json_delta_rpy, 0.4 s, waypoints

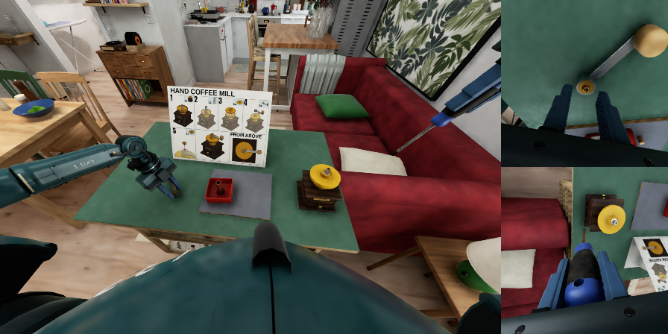R 434 -362 1243, 11 24 -97, -26 94 20, 32. L 425 313 883, -6 -30 -95, 91 -41 7, 30. Base. Head 5 48. Camera 108 7 1394, 67 6 -74, 9 -100 0

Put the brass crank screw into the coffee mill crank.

{"right": {"position": {"x": -0.1, "y": 0.0, "z": 0.3}, "grip": 0.00}, "left": {"position": {"x": -0.4, "y": 0.5, "z": 14.8}, "rotation": {"roll": 2.0, "pitch": -1.8, "yaw": -2.5}, "grip": 0.37}}
